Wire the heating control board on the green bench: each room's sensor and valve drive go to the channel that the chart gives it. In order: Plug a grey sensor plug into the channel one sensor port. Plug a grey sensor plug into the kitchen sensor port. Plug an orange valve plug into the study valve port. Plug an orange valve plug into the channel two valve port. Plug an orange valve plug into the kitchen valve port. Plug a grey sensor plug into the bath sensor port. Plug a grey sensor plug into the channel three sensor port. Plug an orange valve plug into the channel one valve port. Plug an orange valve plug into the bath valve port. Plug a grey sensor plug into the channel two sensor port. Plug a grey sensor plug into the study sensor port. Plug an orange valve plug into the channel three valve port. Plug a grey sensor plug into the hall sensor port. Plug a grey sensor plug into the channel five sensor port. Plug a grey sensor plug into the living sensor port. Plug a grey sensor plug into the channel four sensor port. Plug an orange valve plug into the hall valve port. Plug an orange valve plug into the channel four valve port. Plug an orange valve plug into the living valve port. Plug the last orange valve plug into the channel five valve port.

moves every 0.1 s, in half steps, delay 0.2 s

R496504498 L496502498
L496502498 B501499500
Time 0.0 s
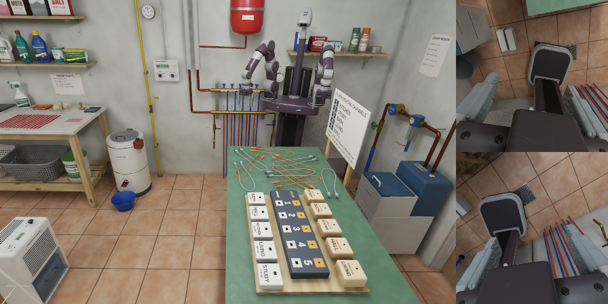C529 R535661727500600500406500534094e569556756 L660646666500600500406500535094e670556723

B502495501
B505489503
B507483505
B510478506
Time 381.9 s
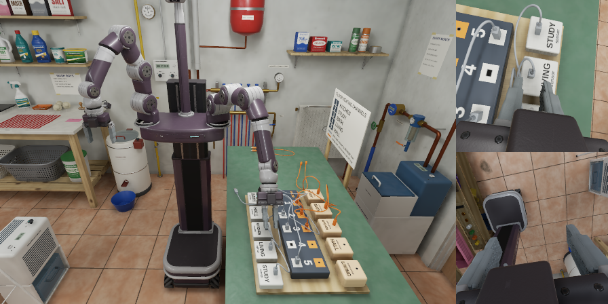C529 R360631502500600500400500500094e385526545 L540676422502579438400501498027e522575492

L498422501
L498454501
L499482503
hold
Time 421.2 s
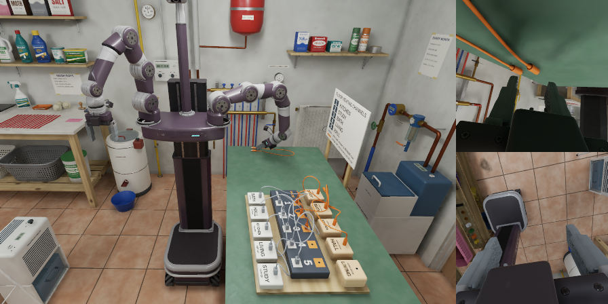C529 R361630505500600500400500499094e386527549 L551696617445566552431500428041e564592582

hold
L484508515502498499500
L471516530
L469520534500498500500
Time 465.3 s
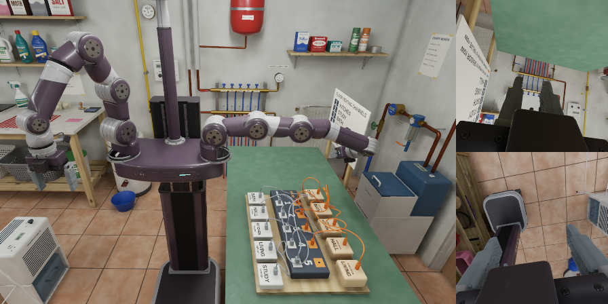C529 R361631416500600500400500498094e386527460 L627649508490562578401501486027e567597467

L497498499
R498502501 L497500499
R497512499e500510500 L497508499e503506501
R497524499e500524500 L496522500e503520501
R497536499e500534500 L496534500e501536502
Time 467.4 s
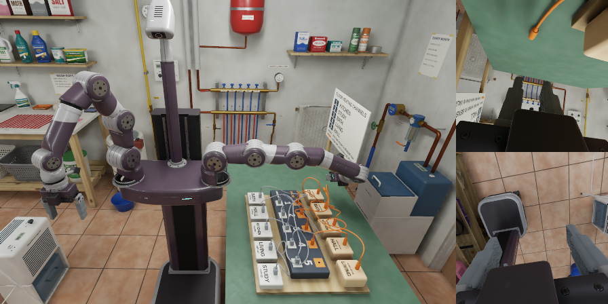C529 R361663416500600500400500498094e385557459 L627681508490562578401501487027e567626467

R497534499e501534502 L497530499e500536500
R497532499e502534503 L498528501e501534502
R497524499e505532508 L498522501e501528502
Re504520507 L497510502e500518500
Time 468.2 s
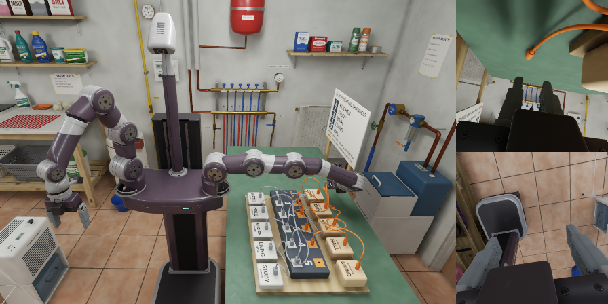C529 R361672416500600500400500498094e386569460 L627690507490562578401501487027e567637467

L499516517500502500500
L500532531500504500500
L502538537498506501500
L503534531
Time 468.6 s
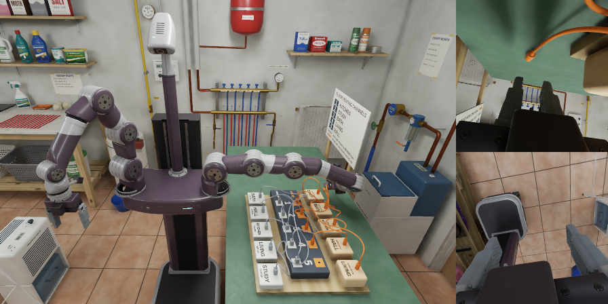C529 R361672416500600500400500498094e386569460 L627693510490562578401500488027e567638468

L500530523500504500500
L501526516502504499500
L499520513
L498518508500502500500
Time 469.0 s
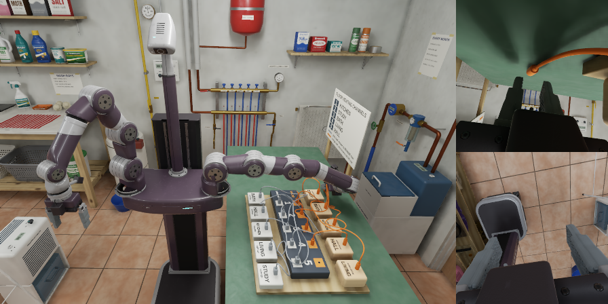C529 R361672416500600500400500498094e386569460 L628700516493562578400500491027e567643471

L499514506
L499510503500500500493
L498504501
L497500499499500498480
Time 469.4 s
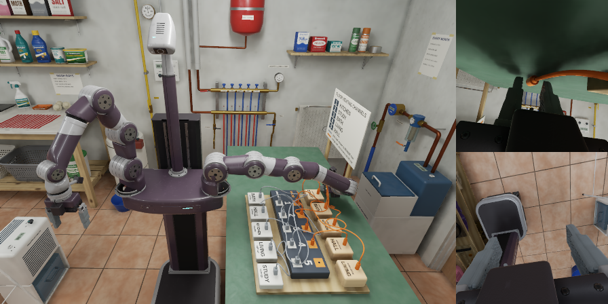C529 R361672416500600500400500498094e386569460 L628704517493562578400500492024e567645472

hold
hold
hold
L497492499
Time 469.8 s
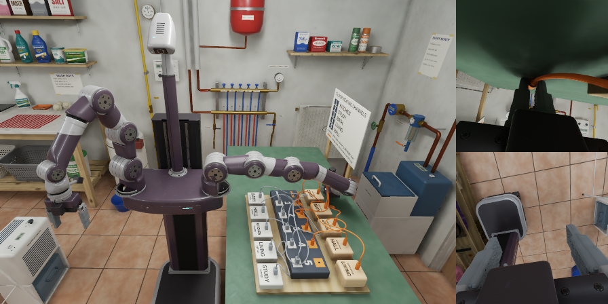C529 R361672416500600500400500498094e386569460 L628705517494562578400500492012e567646473

L492458498
L486420497
L481388493499502503500
L474376493499504506500
L465374489499512513500
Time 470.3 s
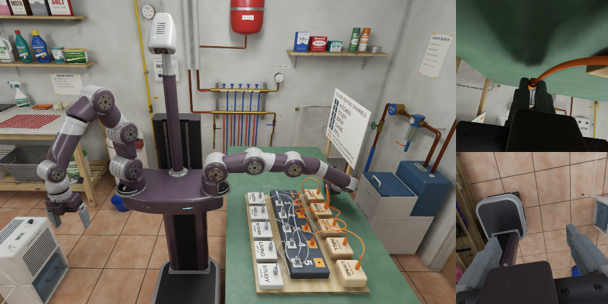C529 R361672416500600500400500498094e386569460 L627697517494562578400501492012e566636472

L454378484498522520500
L442384480496532528500
L433390476495538534500
L428406472496542538500
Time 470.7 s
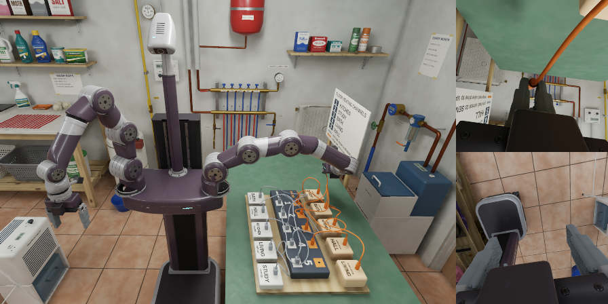C529 R361672416500600500400500498094e386569460 L622675515496562578400494500012e558611471

L430428468497544540500
L434454463498546539500
L440476457498546539500
L446490449501546539500
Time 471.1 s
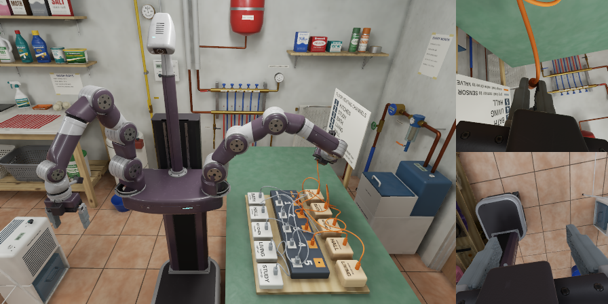C529 R361672416500600500400500498094e386569460 L609654510504564577409472529012e541588469

L454496442501546539500
L464500435503546538500
L471500431502548537500
L479500428502548537500
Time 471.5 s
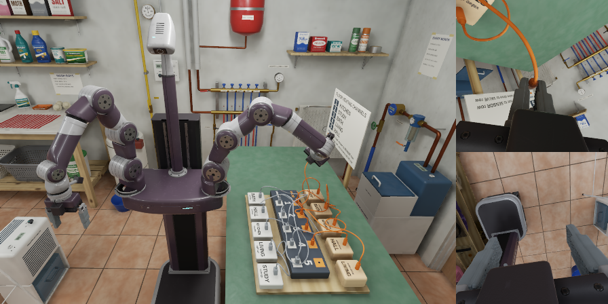C529 R361672416500600500400500498094e386569460 L596650499514566574439447558012e528579466

L484498425505548537500
L488498425506548536500
L491500425506548536500
L491500425508548535500
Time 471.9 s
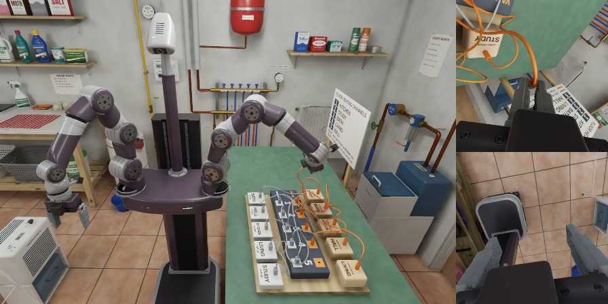C529 R361672416500600500400500498094e386569460 L591650486520568571473435571012e522576462

L491500425508550535500
L491500425507550533500
L489500426509550532500
L489500426511550533500
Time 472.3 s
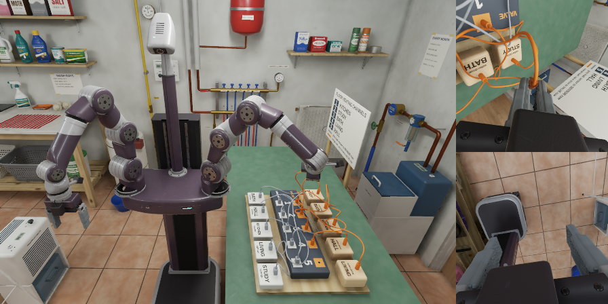C529 R361672416500600500400500498094e386569460 L589650468528570566521429567012e520576457

L492500427511550533500
L492500427512550530500
L492498427512550530500
L490498428515552531500
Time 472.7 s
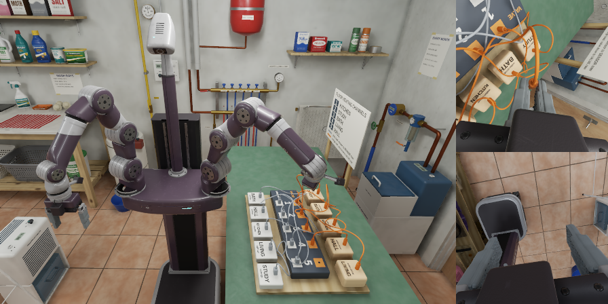C529 R361672416500600500400500498094e386569460 L587650453534572561559433546012e518576452

L490500428515552531500
L490500428514552529500
L491498430515550528500
L491500430517550527500
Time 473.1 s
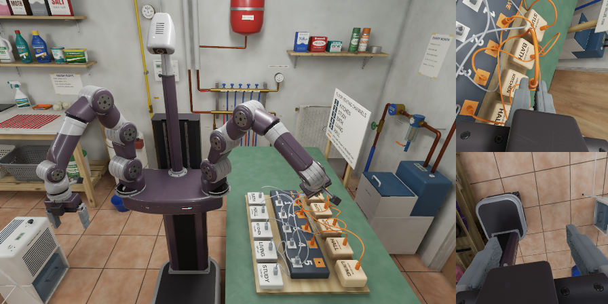C529 R361672416500600500400500498094e386569460 L585650438539574555583446513012e517577447

L491500430517552527500
L492504432516552525500
L491514433516552525500
L491534433518552524500
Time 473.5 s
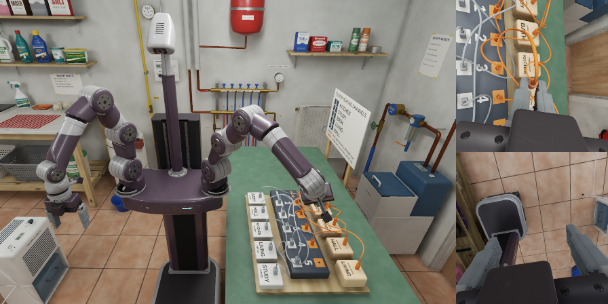C529 R361672416500600500400500498094e386569460 L583650422543576549590465475012e516579441

L491554433519552523500
L492570439517548520500
L494578445513540518500
L493588455510530512500
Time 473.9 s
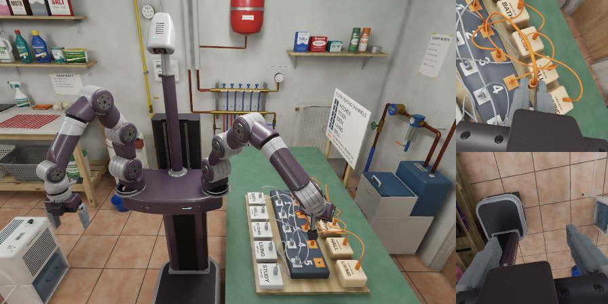C529 R361672416500600500400500498094e386569460 L581657408547577542578486439012e517583433

L494592464505520508500
L495584473502510503500
L497566481
L497538492498502501500
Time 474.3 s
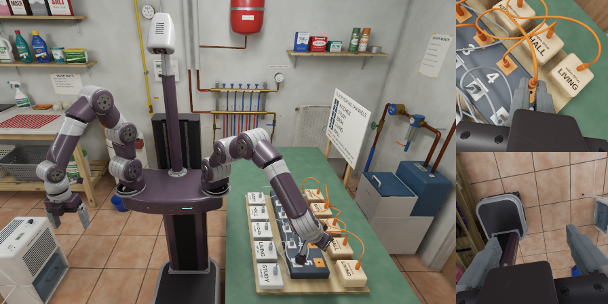C529 R361672416500600500400500498094e386569460 L580676398548579539563500422012e520593424

hold
L498500504
hold
hold
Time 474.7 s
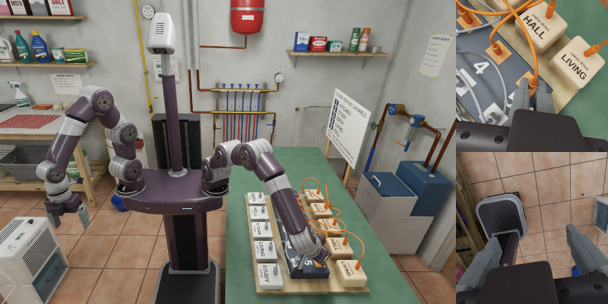C529 R361672416500600500400500498094e386569460 L580685395548579538561500421012e522598420

hold
hold
hold
L500496504
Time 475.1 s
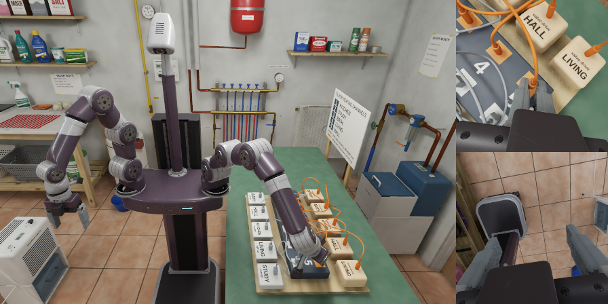C529 R361672416500600500400500498094e386569460 L580685395548579538562500421012e522598420

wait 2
L498498501
L498500501
L498506501500502500500
L498510501
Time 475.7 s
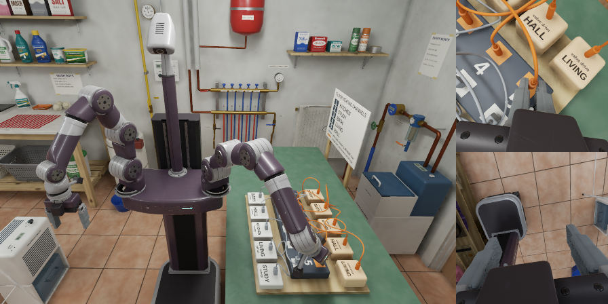C529 R361672416500600500400500498094e386569460 L580685395548579538562500421012e522598420

L499510503
L499510503500502500500
L499508503
L497506502
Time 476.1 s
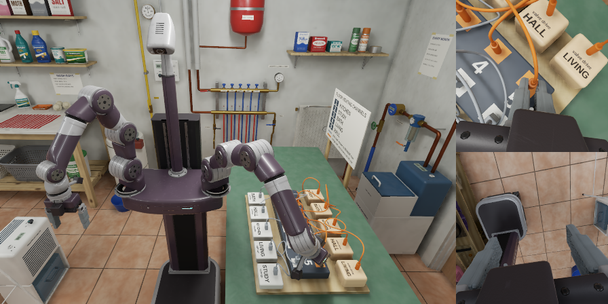C529 R361672416500600500400500498094e386569460 L580687395548579537561500421012e522599420

L498506501
L499508503
L499510503
L499510503
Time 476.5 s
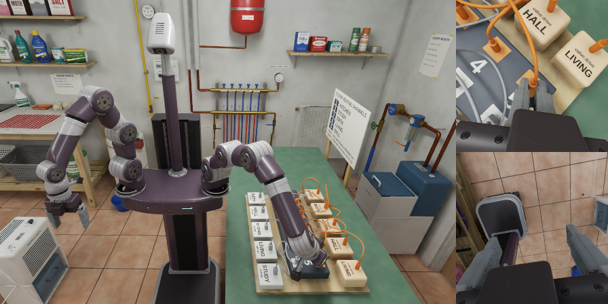C529 R361672416500600500400500498094e386569460 L580689395549579537560500420012e522600419

L498512501
L498514501
L499518503
L499520503
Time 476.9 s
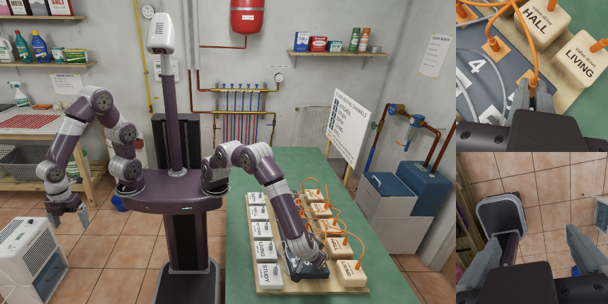C529 R361672416500600500400500498094e386569460 L580690395550578537560500420012e522601418

L502500499499500503500
L500500500
hold
hold
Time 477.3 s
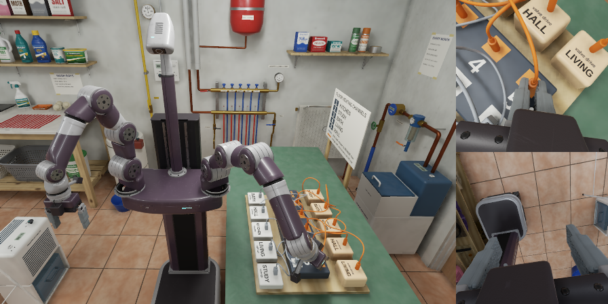C529 R360673416500600500400500498094e386569460 L579690395550578538560500420012e522601418

hold
hold
L499502503499500503500
L498504504
